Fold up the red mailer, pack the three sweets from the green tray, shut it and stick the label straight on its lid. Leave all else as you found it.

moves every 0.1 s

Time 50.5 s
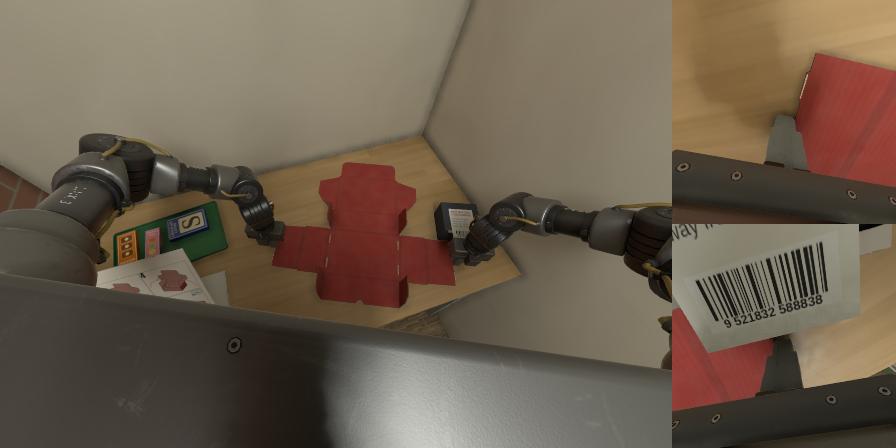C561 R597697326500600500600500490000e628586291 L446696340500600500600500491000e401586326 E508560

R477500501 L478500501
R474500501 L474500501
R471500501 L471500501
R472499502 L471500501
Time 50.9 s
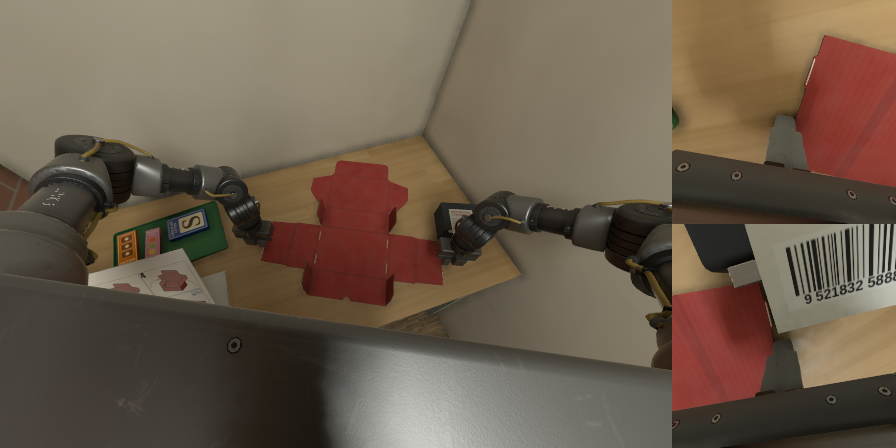C561 R587697326500600500600500491000e623588294 L435696341500600500600500491000e395585324 E508560

R472499502 L473500501
R476500501 L477500501
R482500500e489501509 L482500501
R488500501 L488500501
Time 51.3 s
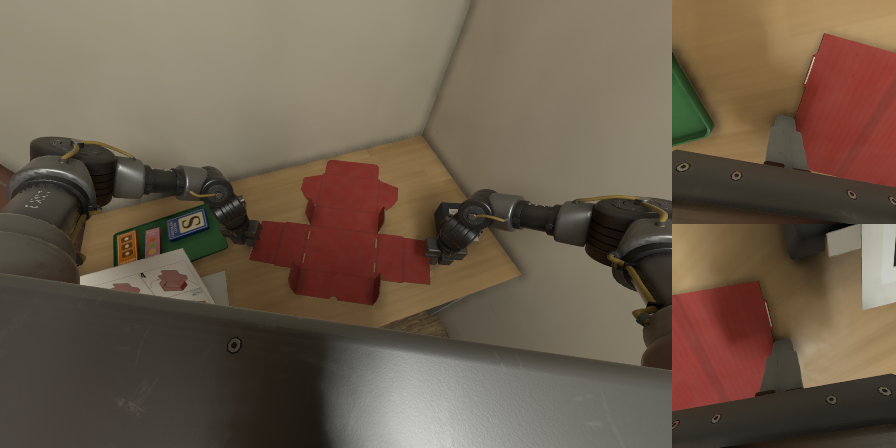C561 R579696326500600500600500491000e618590298 L427696341500600500600500491000e389583321 E508560

R494500501
hold
L500499500
hold
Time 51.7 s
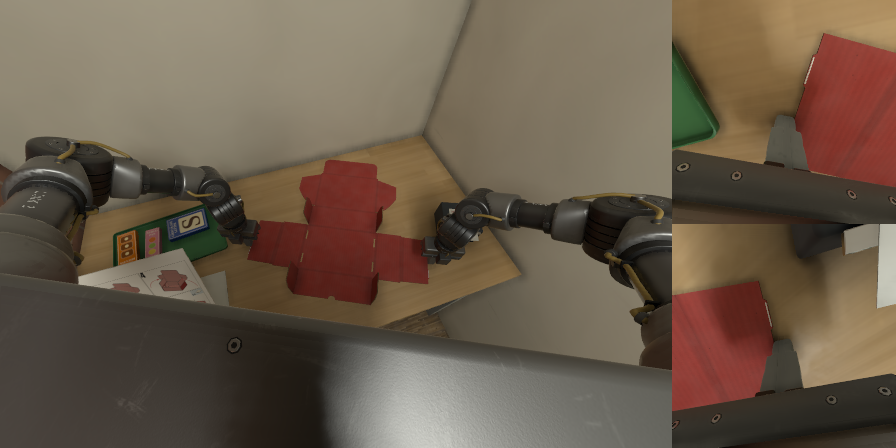C561 R577696327500600500600500491000e617589299 L426696341500600500600500491000e388583320 E508560

hold
hold
R501499498500502500500 L500500508500503500500
R502499496500504500500 L500500515500504500500
R501500498 L502500515
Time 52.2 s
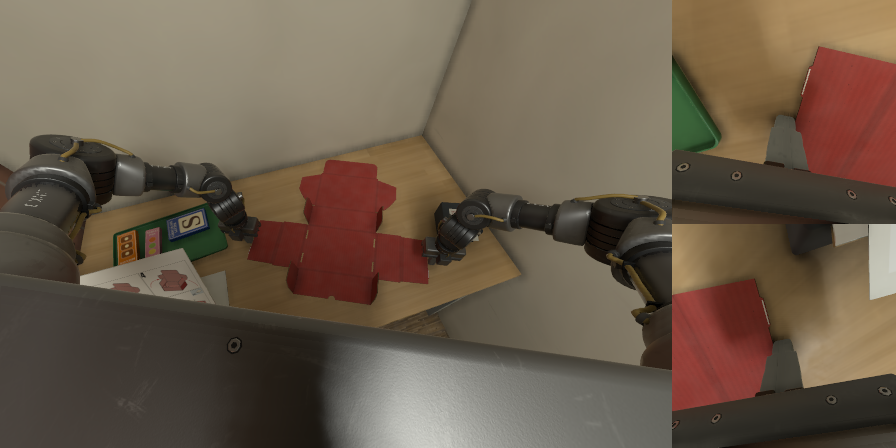C561 R578696326500600500599500487000e618589298 L426696345500600500599500487000e389583321 E508560

R499501501 L504500508500501500500
R496500503 L505500503
R495499502 L505500501
R495499501 L504499500
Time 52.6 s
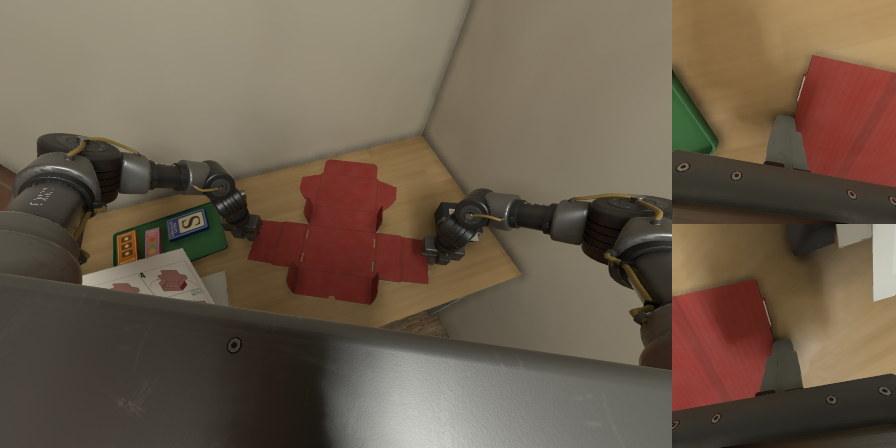C561 R577696326501600500599499487000e617590299 L427696346499600500599501487000e391583322 E508560

R496498501 L504498500
R496495501 L504495500
R496490501 L505491499
R494486501 L505486499e496488502
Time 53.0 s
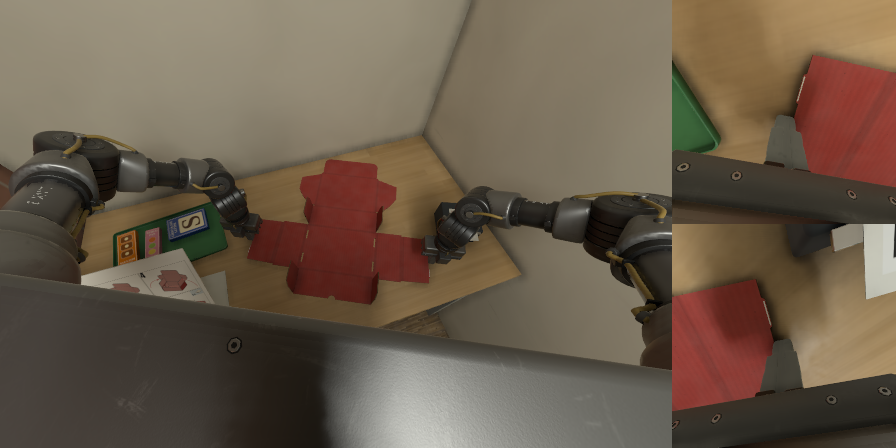C561 R577695326501600500599499487000e617589299 L427695346499600500599501487000e390582323 E508560

R493483501500500502500 L507483499500501498500
R490480502501500505500 L510480499500500495500
R487477502501500509500 L513478498499500491500
R482476502502500512500 L518476497498500488500
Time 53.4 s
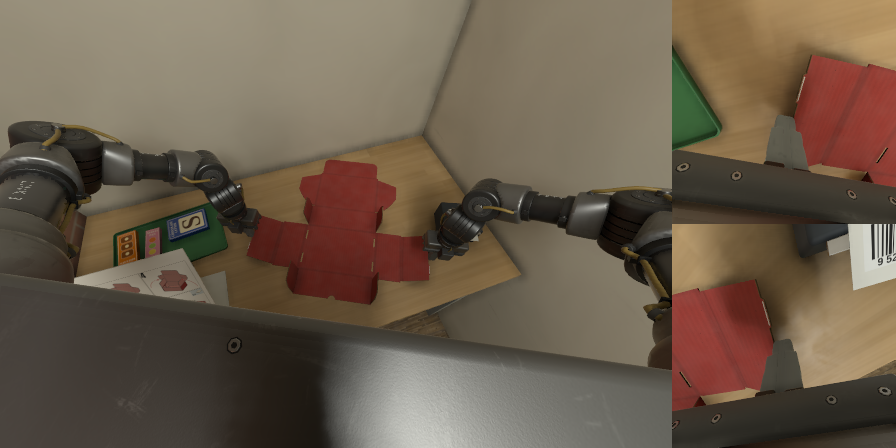C561 R574686327495600500599505487000e620585299 L429686346505600499599495487000e387577322 E508560

R478476503502500514500 L522476497498500486500
R472480504502500515500 L528480496498500485500
R468484505502500516500 L532485495498500483500
R465491505502500517500 L536492495497501483500
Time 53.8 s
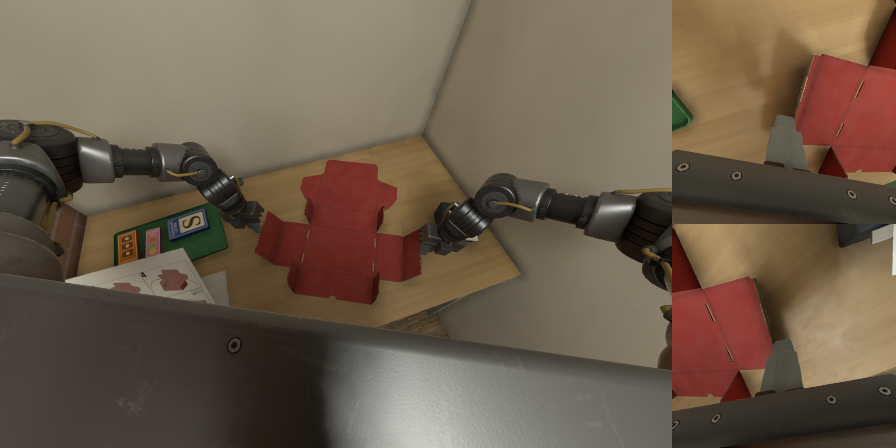C560 R564679328476597503596524487000e625583296 L439678345524597497596476487000e382574320 E508560

R465495506502500517500 L536497495497501484500
R466501505502500515500 L536503495498500486500
R468506505502500511500 L535509494498500488500
R470511505501500507500 L532513495
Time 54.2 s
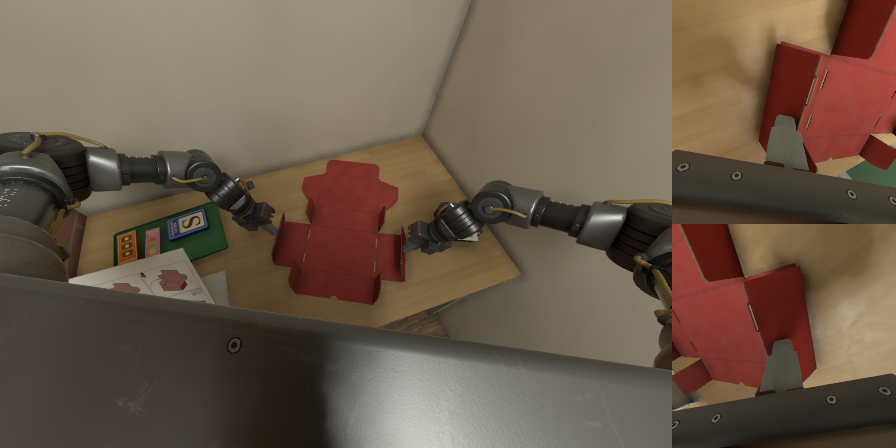C561 R553679330460592505591540488000e624587294 L451679343539592495591460488000e382578319 E508560

R472514504 L528514496
R476517503 L523518496500500499500
R482514502 L517515497e515510505
R495493501500500497500 L504494499501500502500
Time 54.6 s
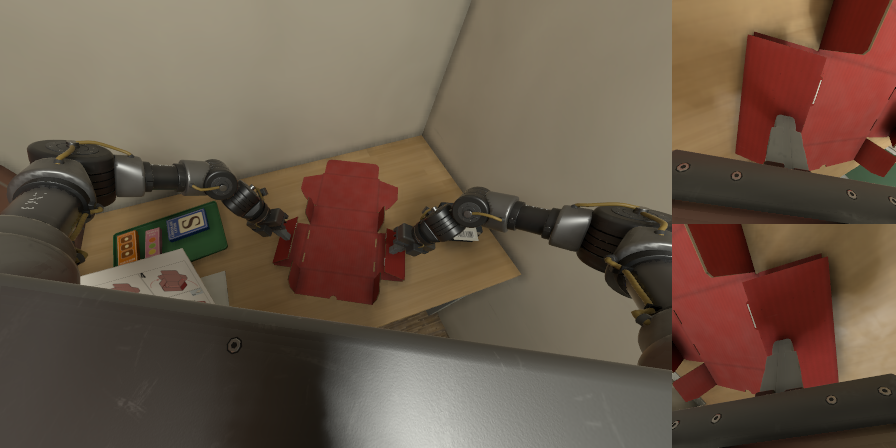C561 R543685331458591505590542488000e618593296 L461685342542591494590458488000e389584320 E508560

R508471499500500495540e507477509 L492471501501500505540
R525466497500500492540e515470506 L475466504502500508540
R537477493499500490540 L463477505501500510540
R545487493498500489540 L456487505501500511540
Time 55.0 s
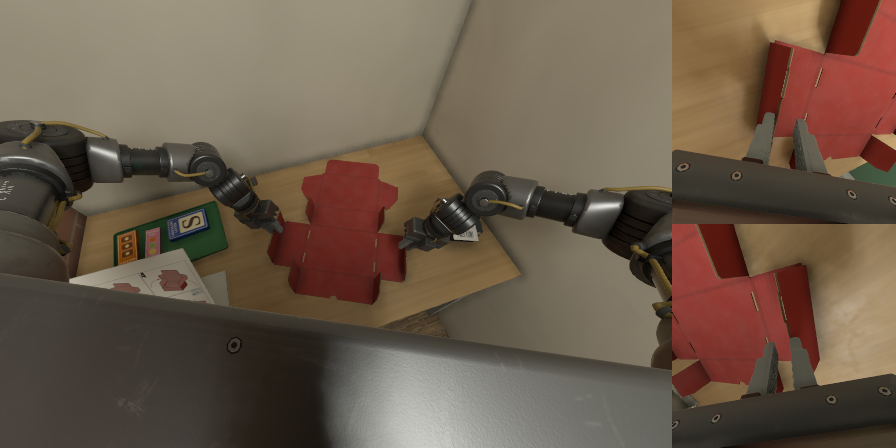C561 R551675330467594505593534488016e622584298 L453675343533594496593466487024e384575321 E508560

R544491494498500488540 L457491506501500512540
R530494497497500486540 L471494504502500514534
R513497498497500484527 L486497502502500516500
R504510500498500486500 L496510502502500515500
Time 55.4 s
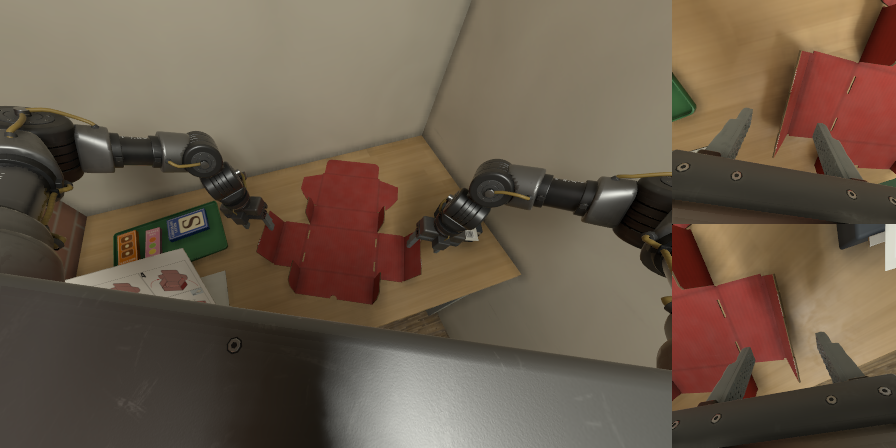C561 R563672328484599502598516487072e623579300 L440672345516599498598484487072e384570323 E508560

R503525500499500489500 L496525501502500511500
R502535499499500493500 L499534500501500506500
R496533500 L504533499e519518505
R484519502 L516519498500500501500e520512507
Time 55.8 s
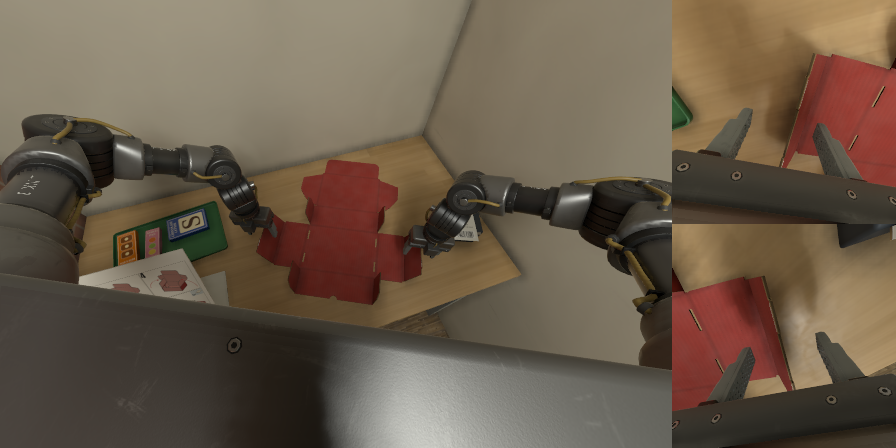C561 R563685328495600501599505486072e614585303 L441685344505600499599494487072e392576325 E508560

R473504504500500500500 L527504496
R474494504500500498500 L527494496501500503500
R483492502499500495500 L517493497501500505500
R493494501 L507494499501500504500
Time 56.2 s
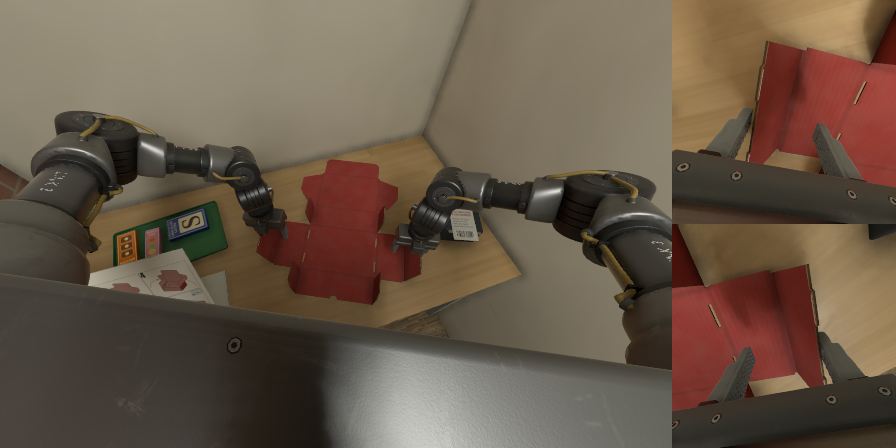C561 R554683329499600500599501487072e606586308 L449683343501600500599499487072e400578329 E508560

L502497500500500502500
R500500500500500499500
R500500500500500499460 L500500500500500500460
R500500500500500500460 L500500499500500500460
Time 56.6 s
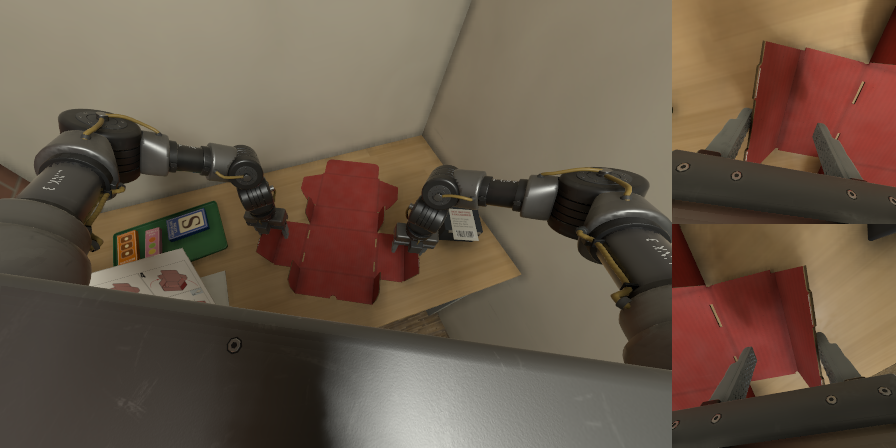C561 R554683329500600500599500487068e604586309 L449682343500600500599500487072e401577330 E508560

R500500500500500500460 L500500500500500500460
R500500500500500500460 L500500500500500500460
R500500499500500500461 L500500500500500500460
R500500500 L500500500500500500462
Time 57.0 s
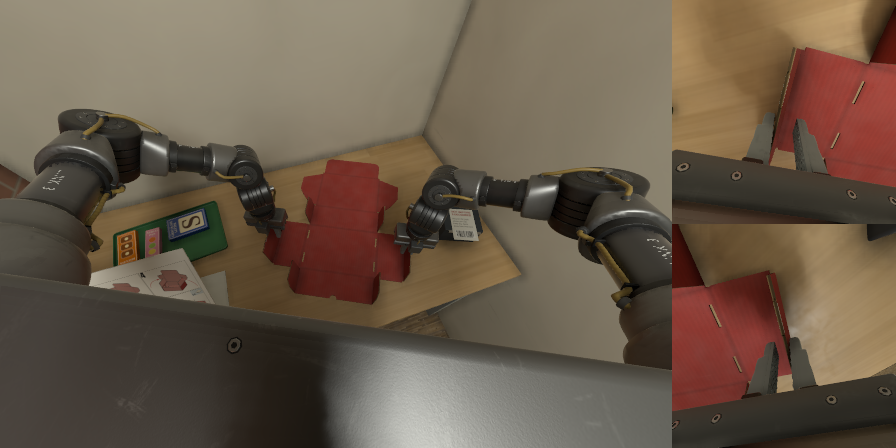C561 R554682329500600500599500486008e604585309 L449683343500600500599500487016e401577330 E508560

hold
R499500500
hold
hold
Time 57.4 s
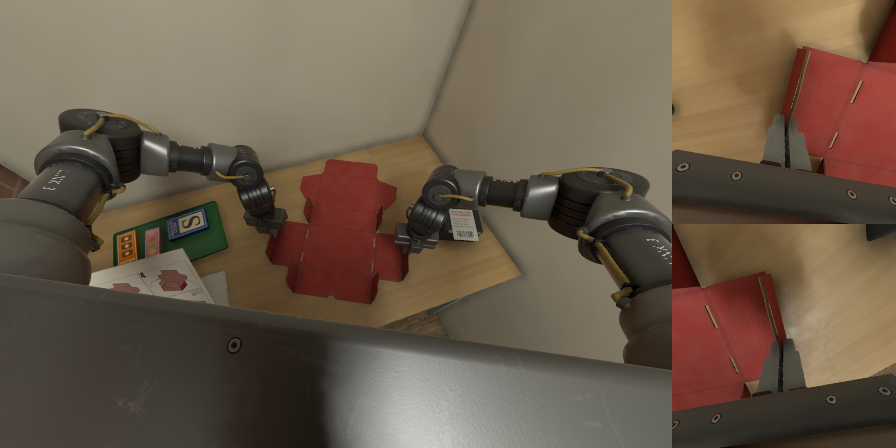C561 R554683329501600500599499486002e604586309 L449683343500600500599500487002e402577330 E508560

R499494500 L502494499
R498487500 L503487499
R495478501 L505478499
R491473501e499481508 L509473499
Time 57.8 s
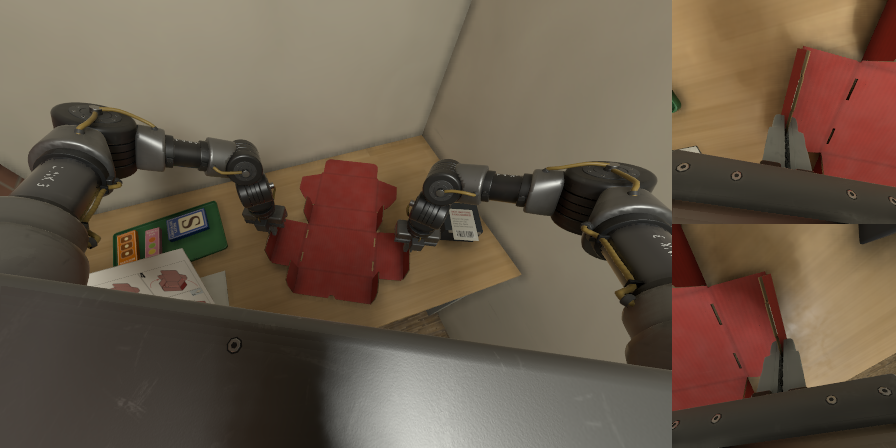C561 R554677329501600500599499486002e604583310 L450677343499600500599501487002e401575331 E508560

R485469502e494473513 L515469498
R479469503e488470516 L521469497
R473471504e483469517 L527471496
R470475504e477474516 L531475496
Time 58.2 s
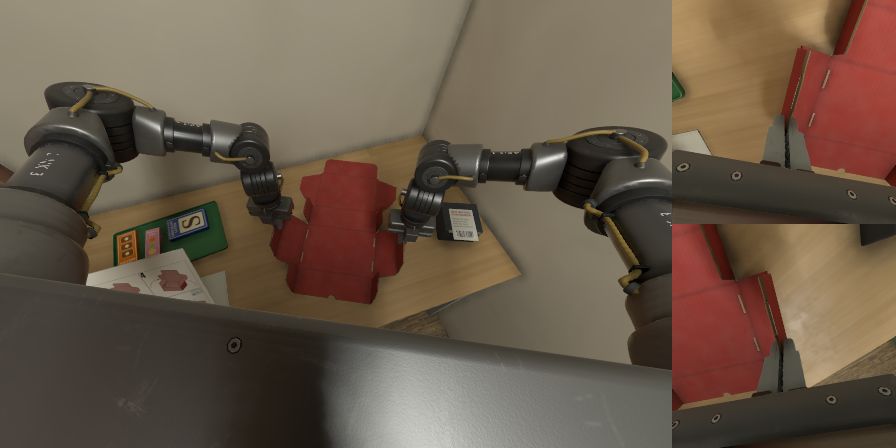C561 R546666331501600500599498486002e599572316 L457666342498600500599502487002e405568334 E508560

R466481504e473482514 L535481496
R464486504e472486512 L536486495
R466493504e470488511 L534493495
R470498504e473493508 L531497496
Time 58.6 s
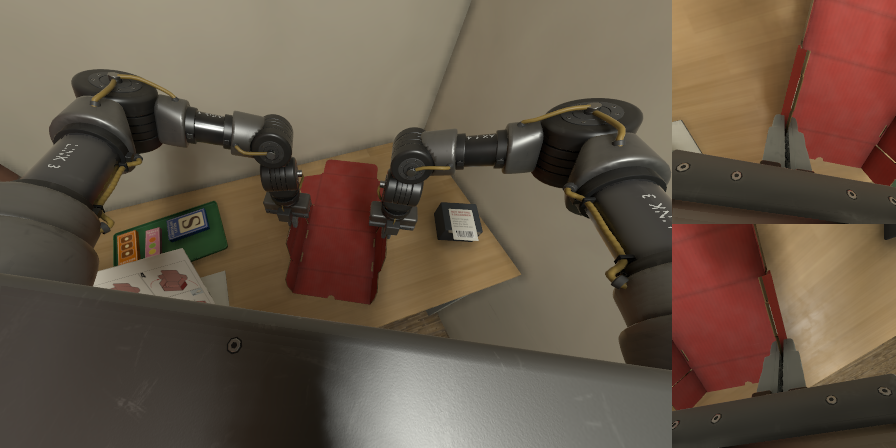C561 R533661332501600500599499486002e587566321 L470661341499600500599501487002e415566338 E508560

R479501503e480497505 L522501498
R487502502500499501516e489501502 L514502499500500499516
R494502501
L503501500
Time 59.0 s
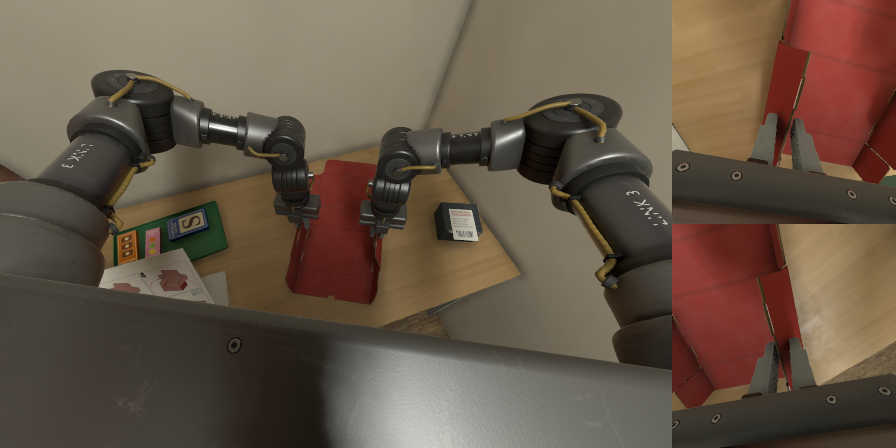C561 R528661333501600499599499487018e581565322 L475661340500600500599500487018e421567338 E508560

hold
R502497500 L498497500
R510487498 L491488501e490485501
R519477497 L482477503e483473501
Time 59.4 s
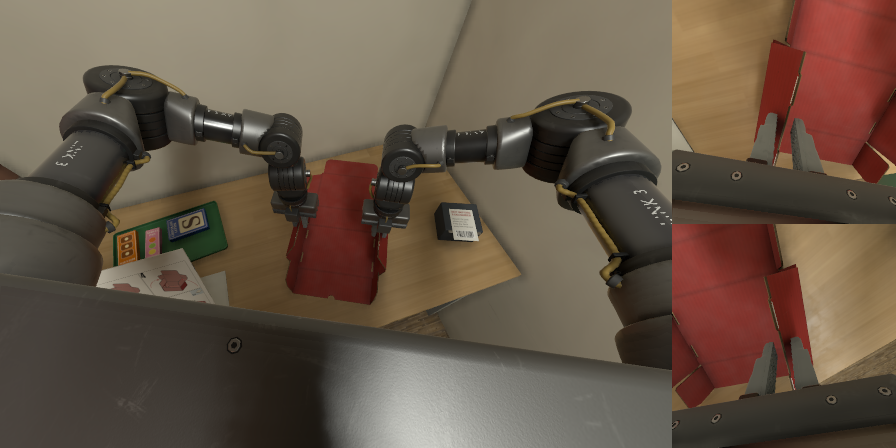C561 R531658332500600500599500487018e583564322 L473658340500600500599500487018e419565338 E508560

R527474496 L474474504e475469499
R528479495 L472478503
R520487497 L479487501
R508494499500500500500
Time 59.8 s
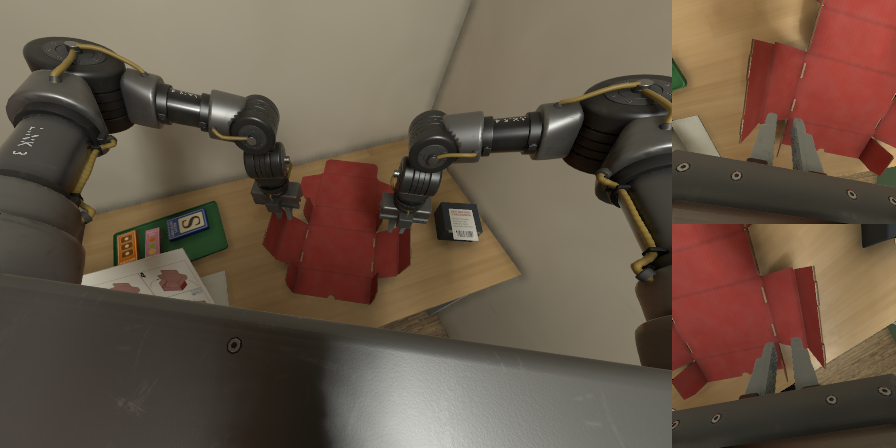C561 R540651331500600500599500487018e593557321 L464651341500600500599500487018e410556338 E508560

hold
R500501501
hold
R498503493500505500482e497499501 L506502499500495500540
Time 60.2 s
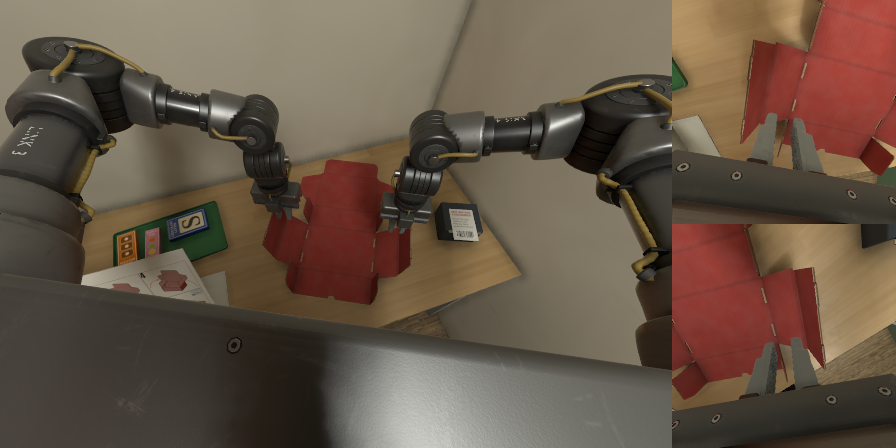C561 R540651331500600500599500487018e594557320 L464651341500600500599500487018e409556337 E508560

R494506480500514500500e494498502 L516506497500486500540
R490511467500524500500e492505502 L528511494500475500540
R488515457500532500500 L536515492500468500540
R487517452500536500500e485518502 L537518493500465500540
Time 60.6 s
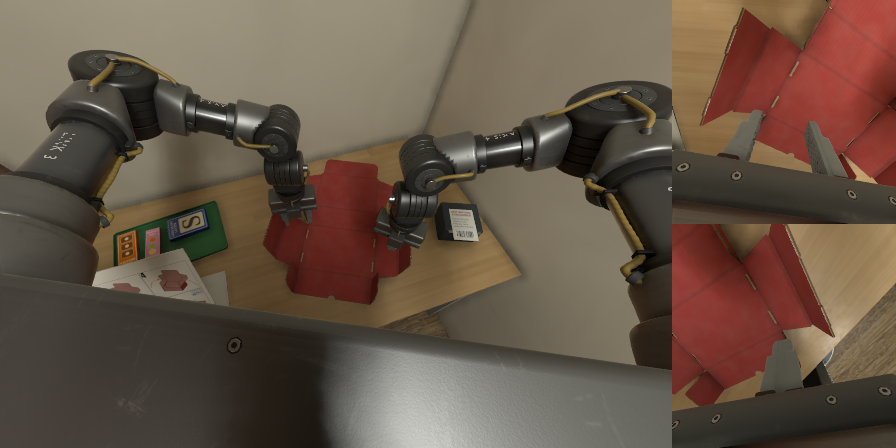C561 R537655320500600500592500460000e591560321 L473655340500600500599500516051e419560339 E508560

R486517450500538500500e479517503 L533522493500464500540
R486519453500538500500e475520502 L526526495500464500535
R486522458499539500500e478528499 L520530496500463500500
R487525465500539500500 L517531497500463500500
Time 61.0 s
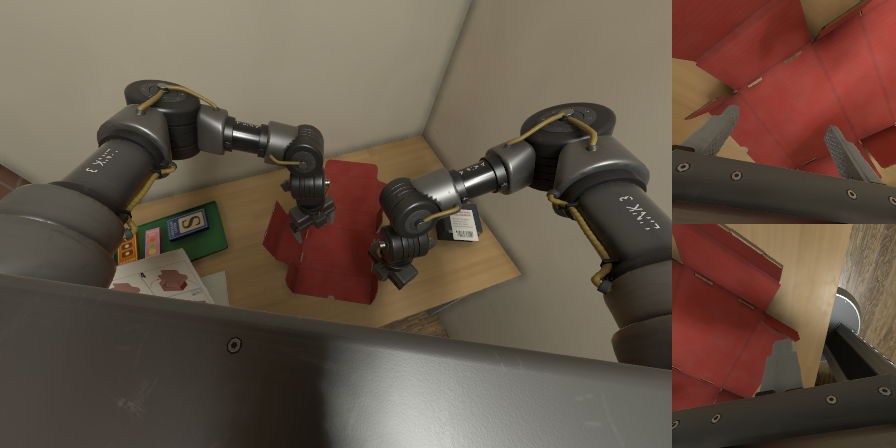C561 R531664300500600500554500416000e583568322 L485666338500600500575501566100e430571339 E508560

R488526467500539500500 L517532497501463500500
R490529470500537500500 L516535498501464500500
R492535474500537500500 L515542498501464500500
R494541482500533500500 L511545498500467499500
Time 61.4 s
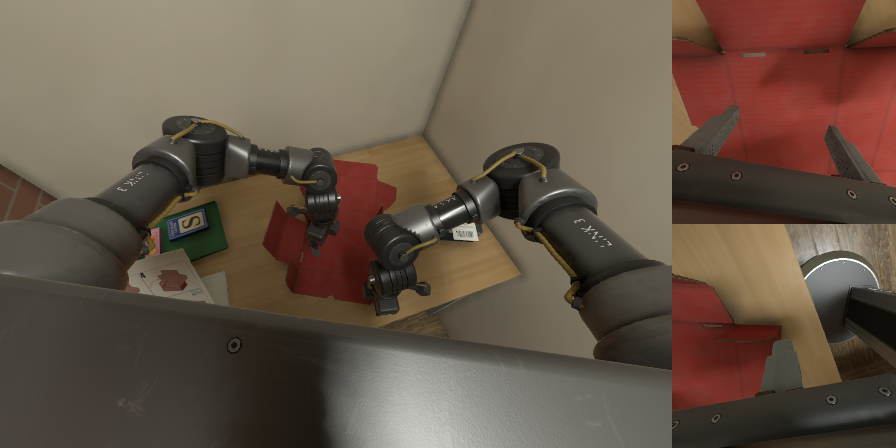C561 R527676289500600500506500400000e576583318 L491681337499600500535500594100e436584335 E508560

R497542491500526500500 L507544499500473499500
R500535499500517500500 L504535500500482500500
R501522504 L502523500501491500500
R501510505 L501512500e503505497
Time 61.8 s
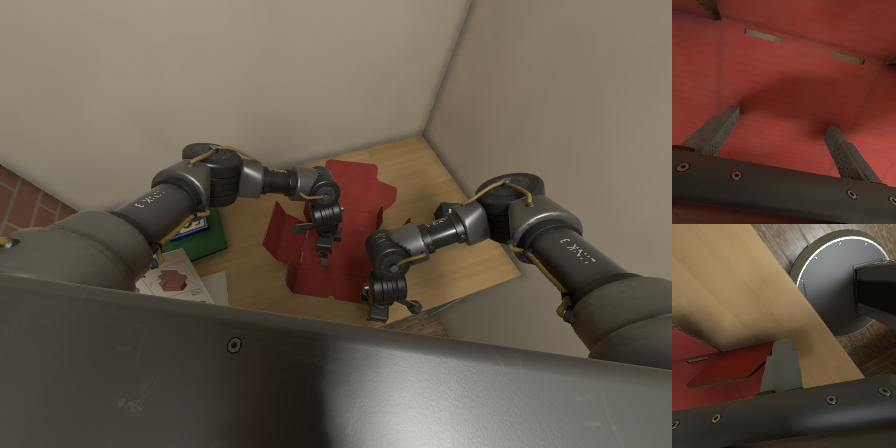C561 R527688289500600500486500401000e577595312 L492694336500600500513500599100e440594330 E508560

L499507499e501502499
L500505500e502500500
L500504500
L500505500
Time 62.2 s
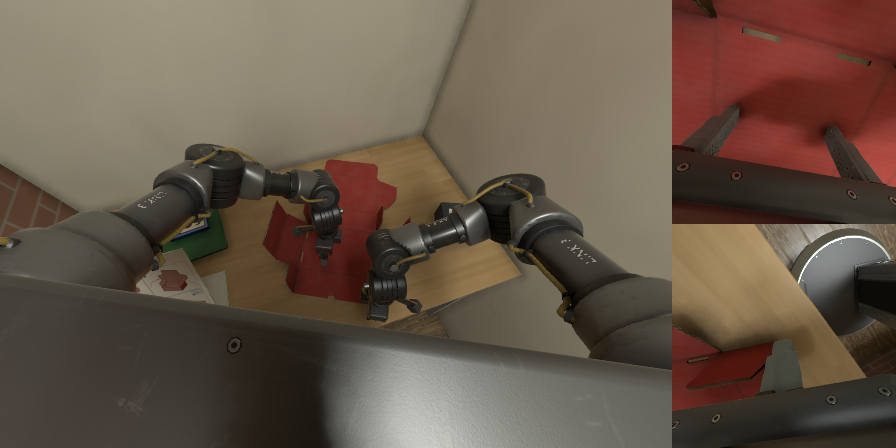C561 R527689289500600500487500401000e578595312 L493696337500600500514500599101e441595330 E508560

L500507500
L500508500
L500509500
hold
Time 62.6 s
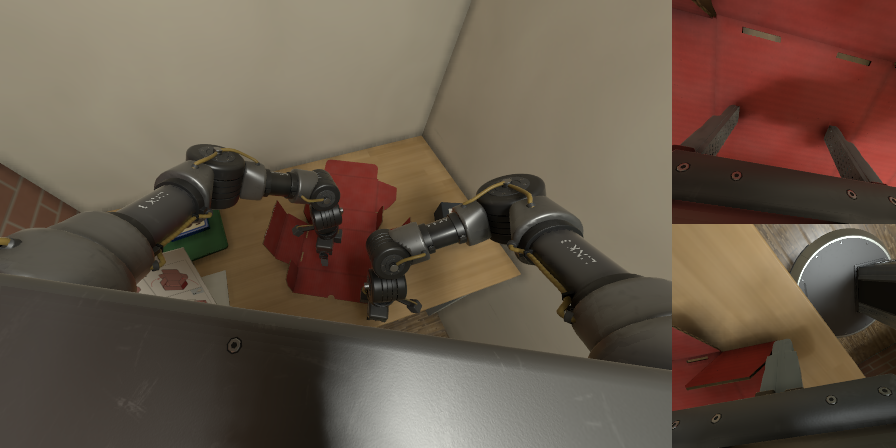C560 R527689290500600500487500401000e578595313 L493696337500600500514500599101e441595330 E508560

hold
hold
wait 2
R501500502
hold
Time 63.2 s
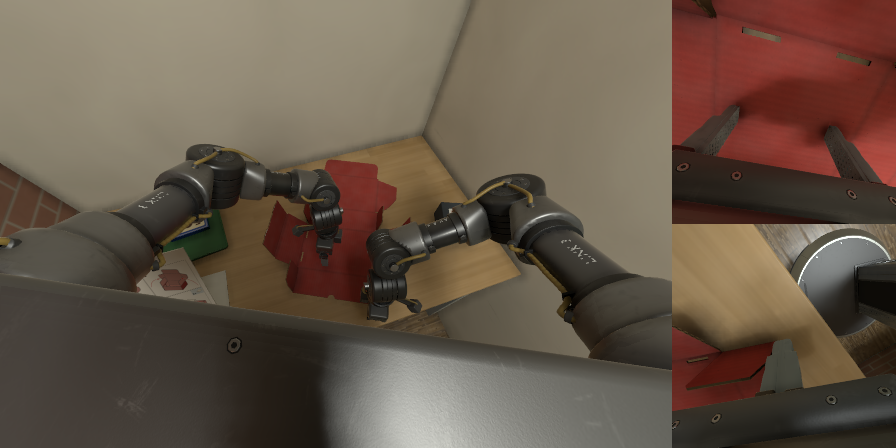C560 R527689290500600500487500401000e578595313 L493696337500600500514500599101e441595330 E508560

hold
hold
R500500504
R500499507
R501496508
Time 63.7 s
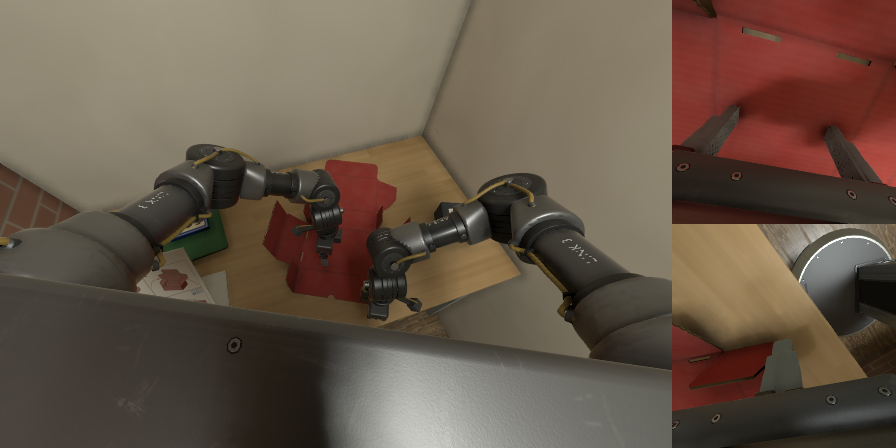C560 R527688291500600500487500401000e578594313 L493696337500600500514500599101e441595330 E508560

R501491507
R502485510
R502480514
R503478519500501500500
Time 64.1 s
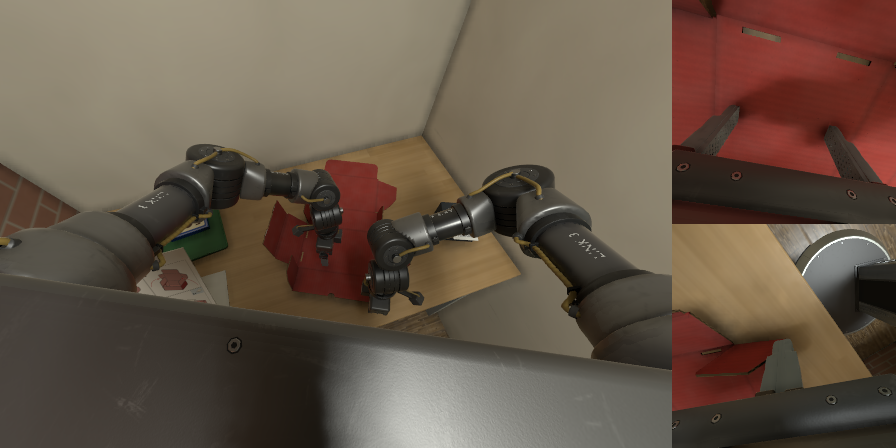C560 R527683293500600500487500401000e579590315 L493696337500600500514500599100e441595330 E508560

R503477524
R505479529
R505483533
R505489535
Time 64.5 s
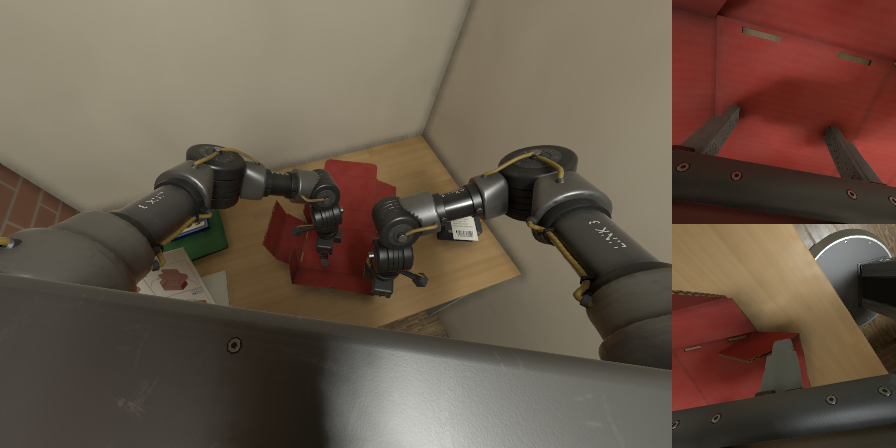C560 R528675303500600500486500401000e582582318 L493696337500600500513500599100e441595330 E508560

R504494536
R503500533
R502504531
R501507527
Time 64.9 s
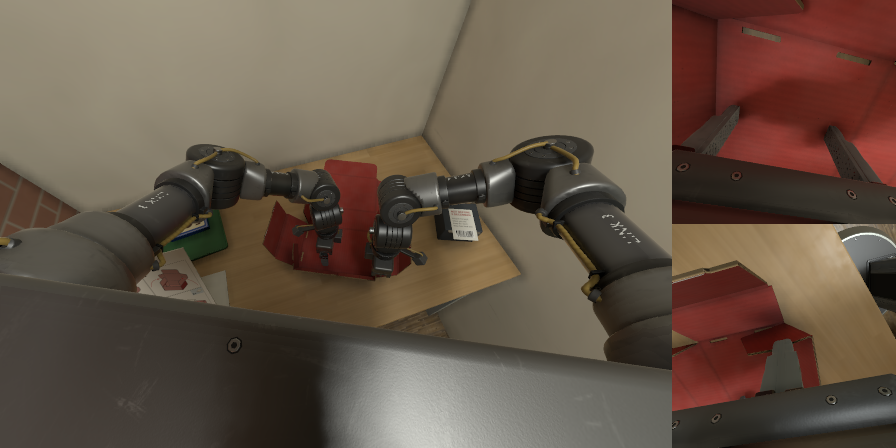C560 R529674314500600500486500401000e584579319 L493696337500600500513500599100e441595330 E508560

R502508523
R503500509
R504490494
R501482479
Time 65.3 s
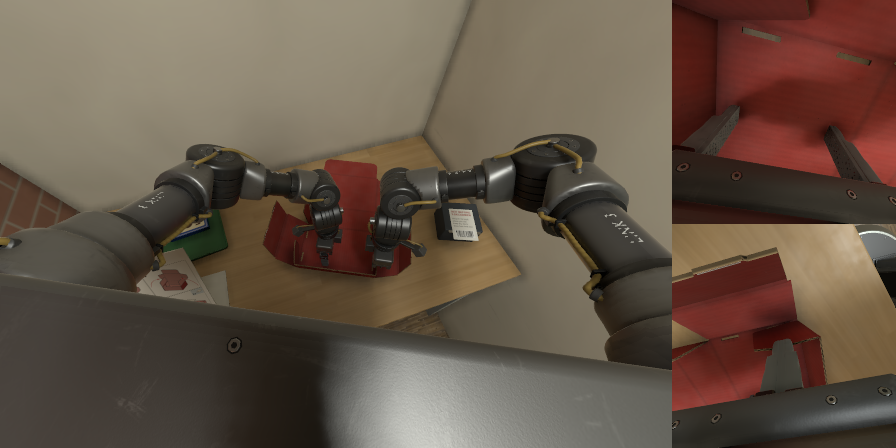C560 R530673318500600500486500401000e585578319 L493696337500600500513500599100e441595330 E508560

R498480475501500500500e496483506
R498481496509500499500e489474510
R502484526517500497500e488474510
R505492547514500498500e497485504
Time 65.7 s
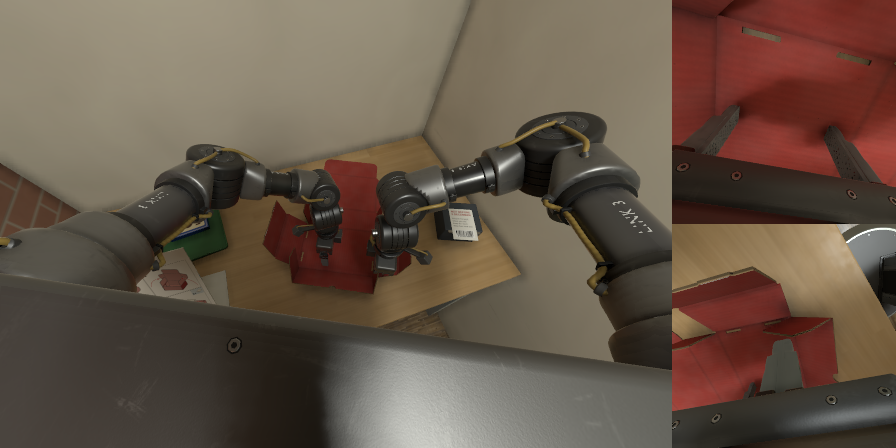C560 R530666316501599512486512402000e582570322 L493696337500600500513500599100e441595330 E508560

R508499555e506490501
R510504557501500500500e511498498
R509504556e507501498
R509504555e502502499
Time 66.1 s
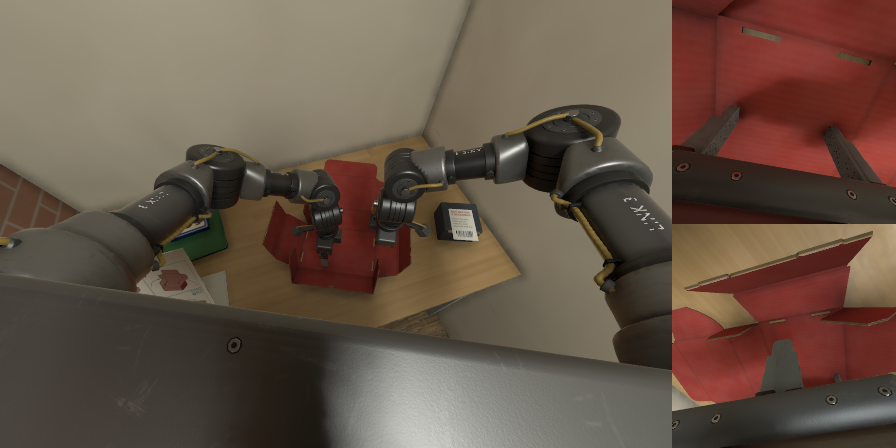C560 R533666337502599517486517402000e584569322 L492696337500600500513500599100e441595330 E508560

R509504555e494498502
R508505556
R508505555
R508509554
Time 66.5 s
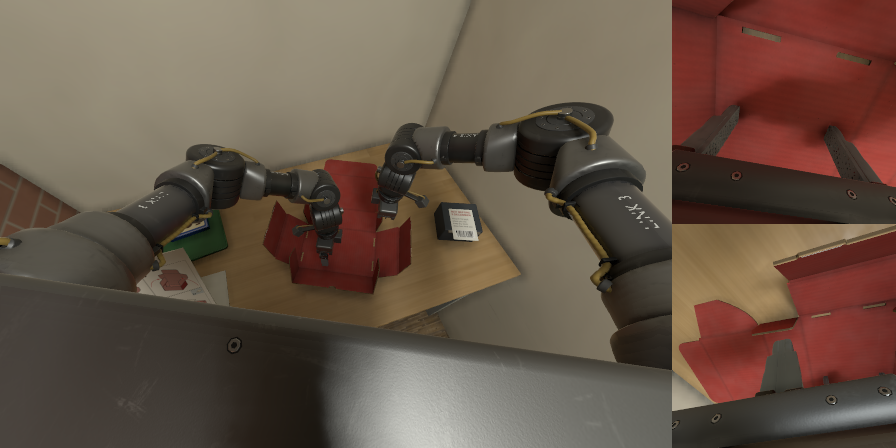C560 R536668358502599517486517402000e581568322 L493696337500600500513500599100e441595330 E508560

R508514552
R507519545
R505520535
R502514521
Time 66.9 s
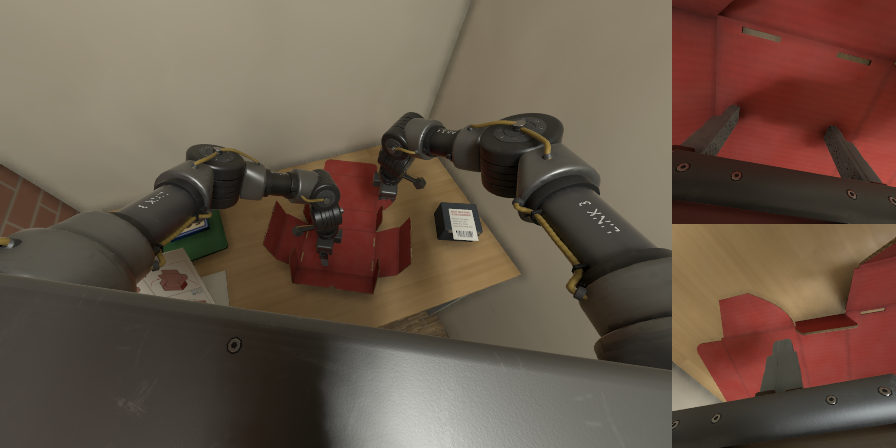C560 R539673376502599517486517402000e568574322 L493696337500600500513500599100e441595330 E508560

hold
hold
hold
hold
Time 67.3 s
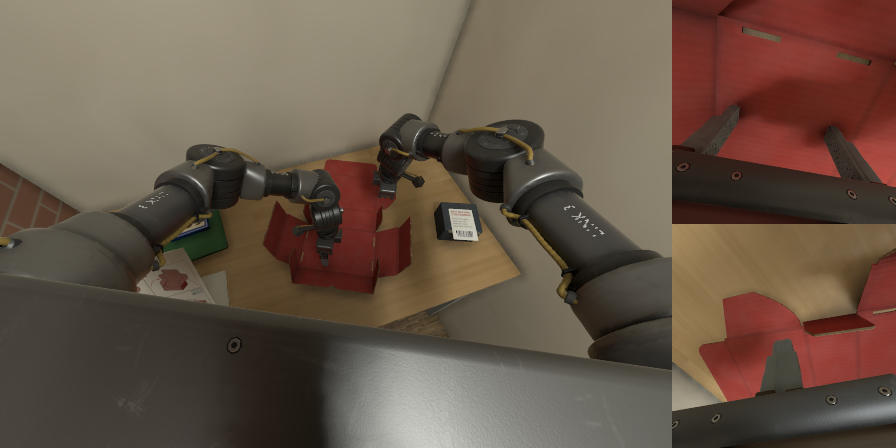C560 R539675378502598517486517402000e565575322 L493696337500600500513500599100e441595330 E508560

R500502501
R500503501
hold
hold
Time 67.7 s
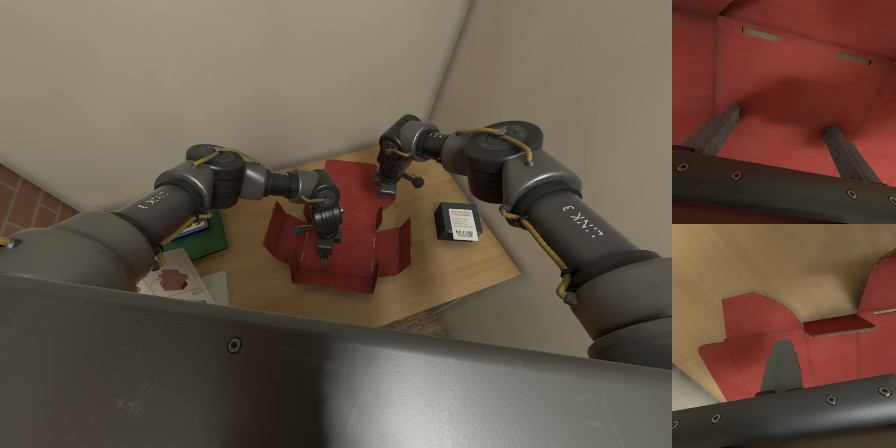C560 R539675378502598517486517402000e565576322 L493696337500600500513500599100e441595330 E508560

hold
R499517501
R499533501
R498537498500499500500
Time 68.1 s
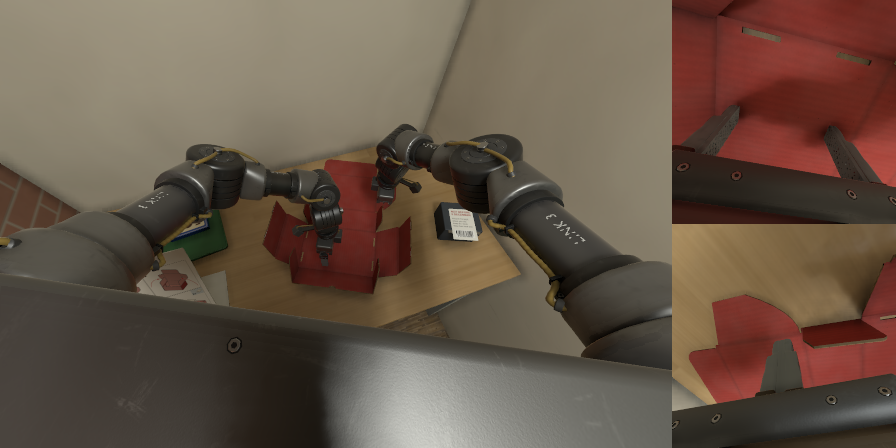C560 R538681378502599517486517402000e561580320 L493696337500600500513500599100e441595330 E508560

R498525498
R499515496
R499508495
R500500496
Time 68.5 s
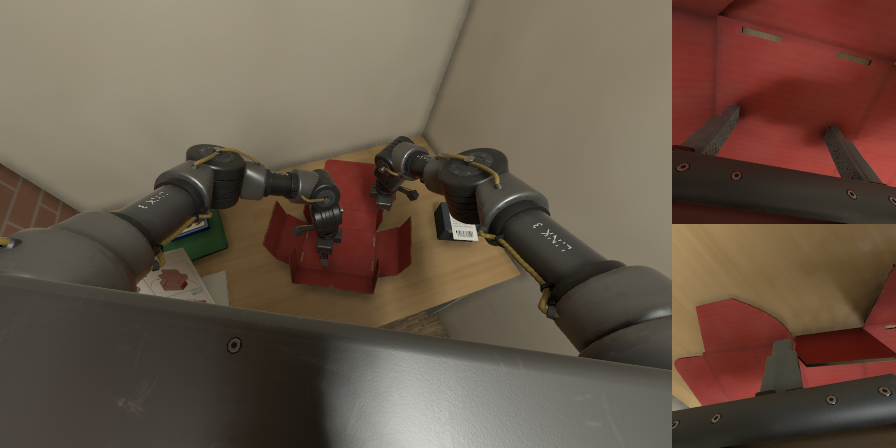C560 R538688376502598518487518402000e559586318 L493696337500600500513500599100e441595330 E508560

R499494495499500500500
R498487492
R498481489e524479508
R498479484501500500500
